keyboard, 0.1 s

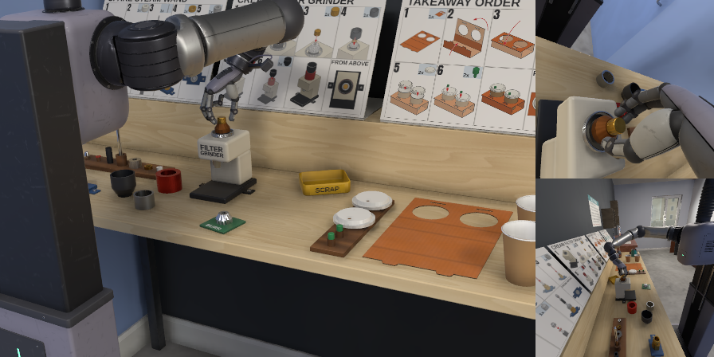R -125 428 1562, 1 100 0, -96 1 -29, 28, tips 13 19 104, 20 60 105, 5 60 105, -9 34 55. Base. Camera 603, -2 35 94, 100 5 0

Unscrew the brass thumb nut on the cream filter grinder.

> s1 e8 x8 thumb 0 1 0 index 0 -1 0 middle 0 -1 0
